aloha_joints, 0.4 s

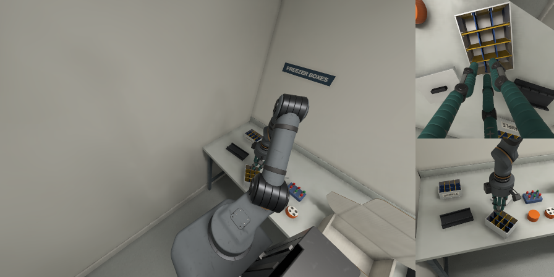R joints 87 -33 40 121 -6 22 -43, 260 -417 95, 0 -1 -100, 29 96 0, 26. Torso joints 825. Base. Camera 8 127 861, 59 -39 -71, -54 -84 0
[1.515, -0.575, 0.702, 2.105, -0.096, 0.381, -0.742, 0.20, 0.825, 0.000, 0.000, 0.000]

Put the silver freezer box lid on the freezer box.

[1.567, -0.413, 0.820, 1.759, -0.165, 0.653, -1.069, 0.31, 0.825, 0.000, 0.000, 0.000]
